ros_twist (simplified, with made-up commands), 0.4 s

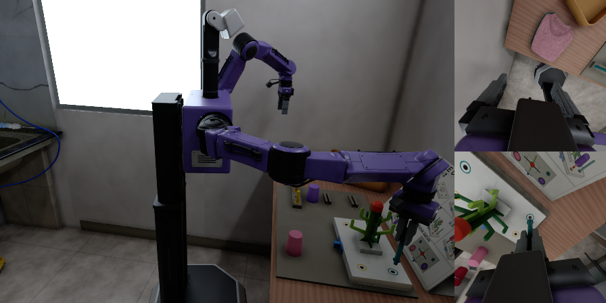R 585 -478 152, 0 0 -100, 62 -78 0, 11. L 428 402 292, 0 0 -100, 0 -100 0, 94. Base. Camera 71 -1102 639, 4 93 -37, 100 -3 3

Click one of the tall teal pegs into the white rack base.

right_twist: {linear: {x: 0.000, y: 0.001, z: -0.003}, angular: {x: 0.00, y: 0.00, z: 0.00}}
right_gripper: {position: 0.000}
left_twist: {linear: {x: 0.000, y: 0.000, z: 0.000}, angular: {x: 0.00, y: 0.00, z: 0.00}}
left_gripper: {position: 0.094}
cmd_vel: {linear: {x: 0.000, y: 0.000}, angular: {z: 0.000}}
